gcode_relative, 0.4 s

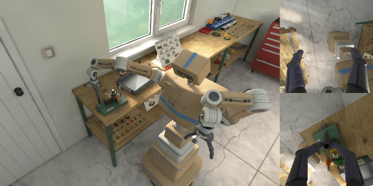R 393 -585 171, -2 1 -100, -50 -87 1, 17, tips 0 -16 146, 0 17 146. L 329 281 366, 0 0 -100, 0 -100 0, 126, tips 0 75 146, 0 -74 147. Base. Camera 874 432 1151, -51 -55 -66, -73 68 0

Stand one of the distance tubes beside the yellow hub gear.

T1 G91 G1 X-0.5 Y-0.3 Z-43.0 A0.0 B0.0 C0.0 S1.8
